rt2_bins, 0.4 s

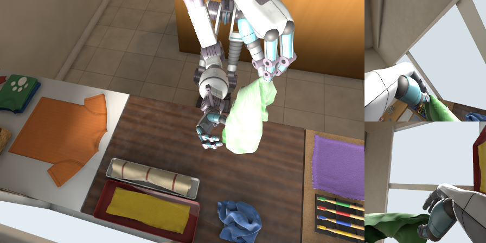R 778 126 1098, 45 65 62, 83 -56 -1, 46, tips 21 25 153, 30 91 154, 6 91 154. L 766 181 1421, 30 30 -91, -64 -65 -42, 0, tips 20 -50 154, 25 -68 156, 5 -61 154. Base. Camera 1102 118 1812, -42 -17 -89, -26 96 -7

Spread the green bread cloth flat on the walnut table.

0 128 128 128 128 128 128 171 128 132 128 128 126 128 128 125 128 128 128 128 128 128 128 255 128 128 128 128 128 128 128 128 128 128 128 128
